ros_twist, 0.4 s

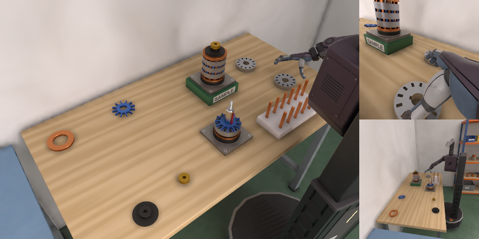R 455 -178 72, -20 56 -80, 86 50 13, 81, tips 12 -31 89, 18 110 89, 3 111 91, -10 111 88, -26 105 71. Base. Camera -363 691 891, 64 -26 -72, -38 -92 0

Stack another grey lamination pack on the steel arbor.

twist: {linear: {x: 0.000, y: 0.002, z: -0.088}, angular: {x: 0.00, y: 0.00, z: 0.00}}
gripper: {position: 0.081}
thumb: {thumb_x: 0.000, thumb_y: 0.000, thumb_z: 0.000}
index: {index_x: 0.000, index_y: 0.000, index_z: 0.000}
middle: {middle_x: 0.000, middle_y: 0.000, middle_z: 0.000}
ring: {ring_x: 0.000, ring_y: 0.000, ring_z: 0.000}
little: {little_x: 0.000, little_y: 0.000, little_z: 0.000}
cmd_vel: {linear: {x: 0.000, y: 0.000}, angular: {z: 0.000}}
